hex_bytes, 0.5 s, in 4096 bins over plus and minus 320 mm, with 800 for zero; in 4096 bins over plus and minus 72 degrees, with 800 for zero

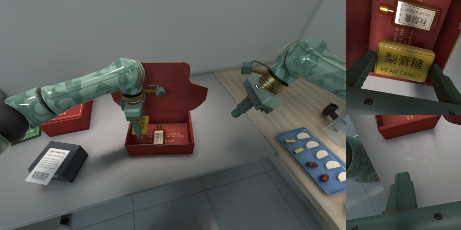R 206 358 330, -42 91 1, -2 -2 100, 0. L -122 434 354, -1 100 0, 1 0 -100, 85. Base. Head 0 48. Camera 546, 0 74 67, 100 0 0

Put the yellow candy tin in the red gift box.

800800800800800800FFF7FD8059E080080080043F800800800800800
